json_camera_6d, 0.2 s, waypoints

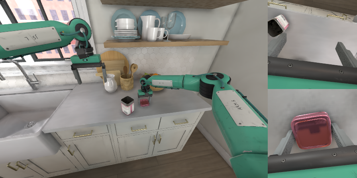R 89 113 764, 0 85 53, -99 9 -14, 81. L -204 -42 443, 0 85 53, -99 9 -14, 110. Camera 517, 0 -85 -53
{"right": {"position": [0.089, 0.113, 0.764], "rotation": [0.171, 0.522, -0.836, -0.985, 0.093, -0.143], "gripper": 0.081}, "left": {"position": [-0.204, -0.042, 0.443], "rotation": [0.166, 0.523, -0.836, -0.986, 0.087, -0.141], "gripper": 0.110}}

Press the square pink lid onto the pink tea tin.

{"right": {"position": [0.087, 0.086, 0.745], "rotation": [0.163, 0.524, -0.836, -0.987, 0.086, -0.139], "gripper": 0.066}, "left": {"position": [-0.205, -0.042, 0.443], "rotation": [0.166, 0.524, -0.835, -0.986, 0.087, -0.141], "gripper": 0.110}}
